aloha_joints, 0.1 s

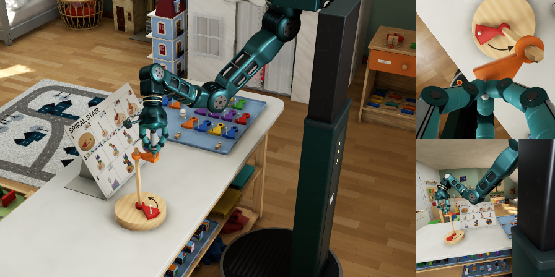R joints -55 45 84 37 -105 133, 326 468 292, 1 1 -100, 50 -87 0, 0, tips 0 -8 152, 6 3 152, -7 4 152. Torso joints 704. Base. Camera -529 1862 1327, 37 -77 -52, -90 -43 1
[-0.969, 0.782, 1.463, 0.639, -1.827, 2.315, 0.00, 0.000, -0.008, 0.152, 0.006, 0.003, 0.152, -0.007, 0.004, 0.152, 0.704, 0.000, 0.000, 0.000]

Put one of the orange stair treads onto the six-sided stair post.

[-0.970, 0.739, 1.438, 0.626, -1.769, 2.271, 0.00, -0.001, 0.005, 0.145, -0.009, -0.002, 0.144, 0.009, -0.006, 0.142, 0.705, 0.000, 0.000, 0.000]
